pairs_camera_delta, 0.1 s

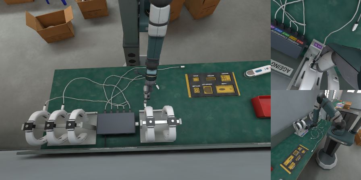R 63 71 839, -18 95 -26, 16 29 94, 0, tips 16 36 124, 16 56 126, 7 45 63. Base. Camera 989, -3 -33 -94

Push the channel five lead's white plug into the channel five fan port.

position x=+4 y=-1 z=-1 rotation rx=+0.0 ry=-0.1 rz=-0.4 thumb thumb_x=+0 thumb_y=+9 thumb_z=-3 index index_x=+2 index_y=-11 index_z=-4 middle middle_x=+0 middle_y=+0 middle_z=+0
